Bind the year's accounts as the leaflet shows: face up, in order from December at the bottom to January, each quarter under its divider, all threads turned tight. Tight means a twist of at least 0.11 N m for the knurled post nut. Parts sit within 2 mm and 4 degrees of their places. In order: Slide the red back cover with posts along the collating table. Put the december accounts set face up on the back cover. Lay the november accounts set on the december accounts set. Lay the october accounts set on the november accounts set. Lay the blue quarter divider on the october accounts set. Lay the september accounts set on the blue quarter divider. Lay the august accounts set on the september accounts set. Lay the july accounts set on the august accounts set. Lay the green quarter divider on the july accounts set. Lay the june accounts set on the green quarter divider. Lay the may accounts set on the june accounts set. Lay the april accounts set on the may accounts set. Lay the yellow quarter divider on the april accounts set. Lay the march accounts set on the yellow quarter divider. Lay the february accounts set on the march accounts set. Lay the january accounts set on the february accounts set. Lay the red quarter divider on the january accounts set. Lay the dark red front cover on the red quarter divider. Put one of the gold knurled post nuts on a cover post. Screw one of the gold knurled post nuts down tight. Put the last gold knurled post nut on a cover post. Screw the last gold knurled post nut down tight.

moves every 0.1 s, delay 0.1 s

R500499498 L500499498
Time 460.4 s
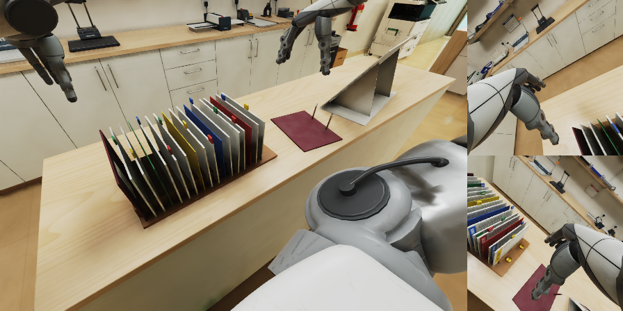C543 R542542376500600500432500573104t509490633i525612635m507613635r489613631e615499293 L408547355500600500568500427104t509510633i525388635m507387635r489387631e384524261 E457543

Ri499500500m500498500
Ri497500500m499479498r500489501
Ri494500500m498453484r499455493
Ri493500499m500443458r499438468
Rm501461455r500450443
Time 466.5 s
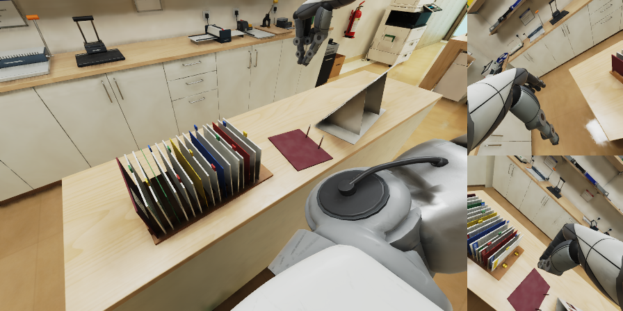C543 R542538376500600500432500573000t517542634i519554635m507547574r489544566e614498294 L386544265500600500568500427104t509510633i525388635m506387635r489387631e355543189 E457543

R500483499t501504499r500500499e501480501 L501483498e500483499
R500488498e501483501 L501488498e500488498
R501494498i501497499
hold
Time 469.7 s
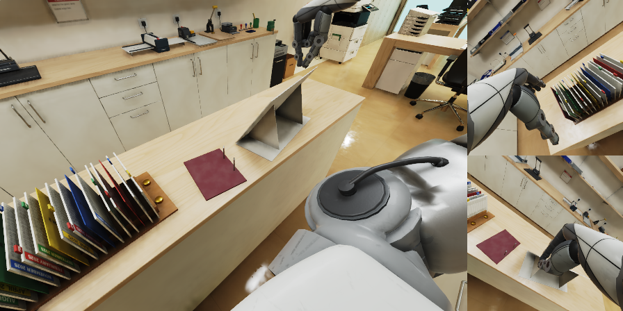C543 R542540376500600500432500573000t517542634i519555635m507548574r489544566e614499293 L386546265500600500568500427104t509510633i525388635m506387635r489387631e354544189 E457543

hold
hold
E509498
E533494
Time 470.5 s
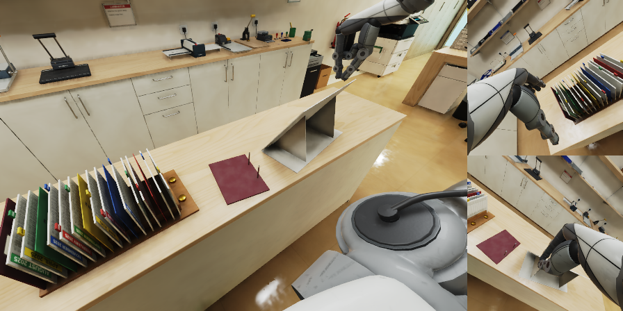C540 R585541356500600500458500591000t517542634i519555635m507548574r489544566e629500254 L402547298500600500542500409104t509510633i525388635m506387635r489387631e349545235 E475540

E554490
hold
hold
hold
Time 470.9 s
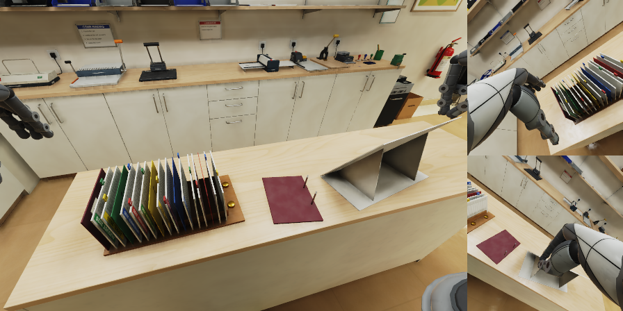C538 R607542337500600500476500597000t517542634i519555635m507548574r489544566e631500230 L416548314500600500525500403104t509510633i525388635m506387635r489387631e353546263 E486538

hold
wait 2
Rt500503499 B500501499
B500508493
B500521483
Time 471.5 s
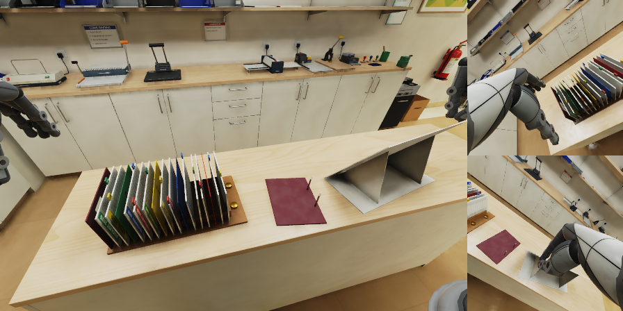C538 R607542337500600500476500597000t517542634i519555635m507548574r489544566e630500229 L417548314500600500525500403104t509510633i525388635m506387635r489387631e352546263 E486538

B501534472
B502546462
B502555455
B503562449
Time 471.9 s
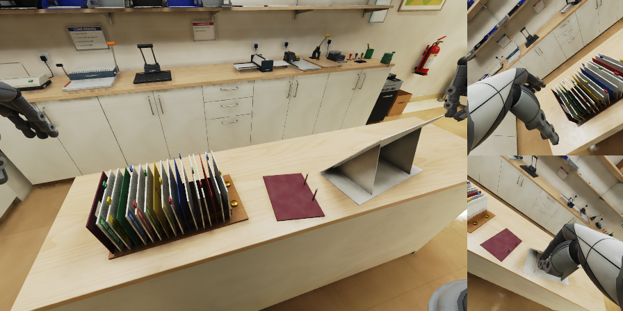C538 R606542337500600500476500597000t517542634i519555635m507548574r489544566e627500226 L416548314500600500525500403104t509510633i525388635m506387635r489387631e349546264 E486538

B503564446
B503566445
B503563447
B503558451
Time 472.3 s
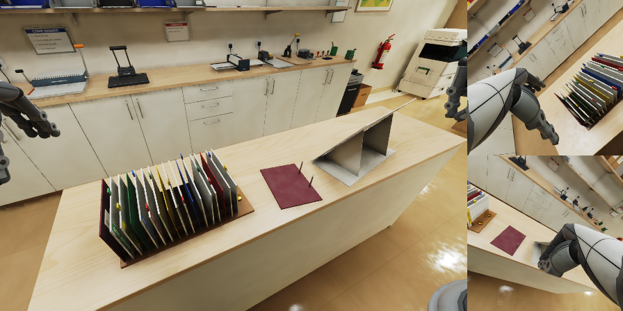C538 R607542337500600500476500597000t517542634i519555635m507548574r489544566e628500226 L417548315500600500525500403104t509510633i525388635m506387635r489387631e351546265 E486538

B502549459
B501540467
B501528477
B501514488
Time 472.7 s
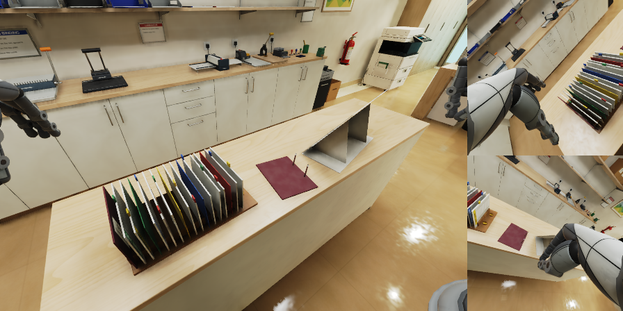C538 R608542337500600500476500597000t517542634i519555635m507548574r489544566e632500229 L417548315500600500525500403104t509510633i525388635m506387635r489387631e354546264 E486538

hold
hold
hold
hold
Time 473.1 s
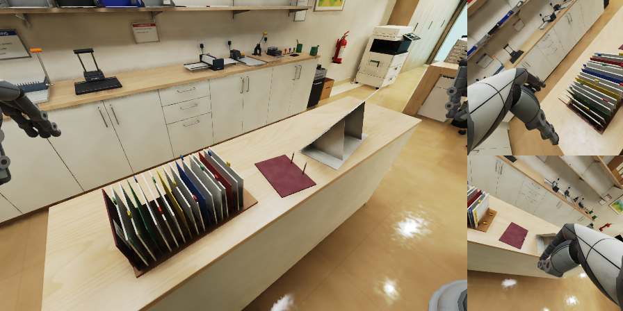C538 R607542337500600500476500597000t517542634i519555635m507548574r489544566e630500229 L417548314500600500525500403104t509510633i525388635m506387635r489387631e352546263 E486538

hold
hold
hold
hold
